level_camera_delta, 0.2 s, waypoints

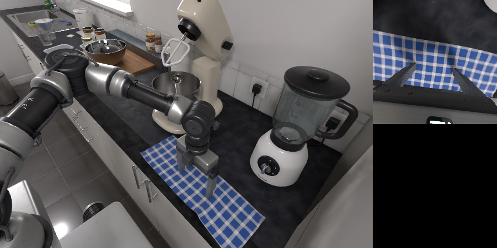R 36 597 387, 0 100 0, 67 0 -74, 123. Camera 1521, 1 66 75, 100 -1 0

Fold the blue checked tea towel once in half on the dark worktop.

R493504508500496500501
